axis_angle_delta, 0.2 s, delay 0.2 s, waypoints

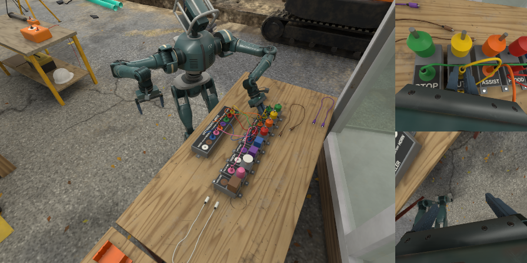R 396 -443 235, 0 0 -100, 0 -100 0, 110. L 587 187 70, 63 20 -75, 30 -96 -1, 13. Base. Camera 1296 -569 988, -62 27 -74, 44 90 -4

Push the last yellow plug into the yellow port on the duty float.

right position: 0.3 0.1 0.0; rotation: -0.11 0.99 -0.01 0.2
left position: 0.2 0.1 -0.5; rotation: -0.01 0.98 -0.17 2.6; gripper: 0.0
base: 0.0 0.0 0.0
